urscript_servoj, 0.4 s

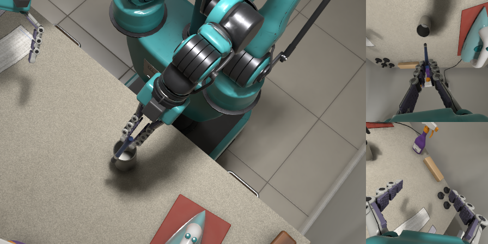R joints 21 -26 95 41 59 94, 459 -192 1094, 69 33 -64, 65 -68 34, 116. L joints -1 -29 82 9 61 4, 405 140 1101, 48 -14 -86, -6 98 -19, 10. Torso joints 24. Camera 649 363 2080, -32 -16 -93, -65 76 10
servoj([0.3722, -0.4525, 1.6609, 0.7182, 1.0217, 1.6432]) # right
rq_move(0) # right
servoj([-0.0125, -0.5122, 1.4363, 0.1529, 1.0626, 0.0779]) # left
rq_move(234) # left
set_torso([0.024])

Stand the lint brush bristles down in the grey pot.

servoj([-0.2236, -0.3485, 1.4305, -0.0806, 1.2988, 0.4036]) # left
rq_move(254) # left
